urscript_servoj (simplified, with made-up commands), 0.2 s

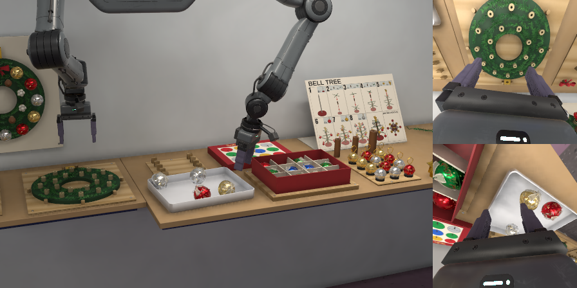R joints -2 66 -103 105 24 -27 26, -10 -316 107, 11 17 -98, -82 57 0, 64. L joints -52 3 -10 123 17 -70 -7, 119 220 179, 0 0 -100, 0 100 0, 94. Torso joints 705. Base. Camera -1883 118 818, 93 -17 -32, -18 -98 0
right: servoj([-0.0411, 1.1603, -1.7955, 1.8268, 0.4206, -0.4741, 0.4507])
right: rq_move(83)
left: servoj([-0.9044, 0.0606, -0.1701, 2.1438, 0.2915, -1.2286, -0.1225])
left: rq_move(0)
set_torso([0.705])
set_base([0.000, 0.000, 0.0000])

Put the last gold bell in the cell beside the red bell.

right: servoj([-0.0936, 1.0752, -1.8560, 1.7870, 0.5754, -0.4473, 0.3874])
left: servoj([-0.9058, 0.0617, -0.1715, 2.1463, 0.2929, -1.2293, -0.1224])
set_base([0.000, 0.000, 0.0003])
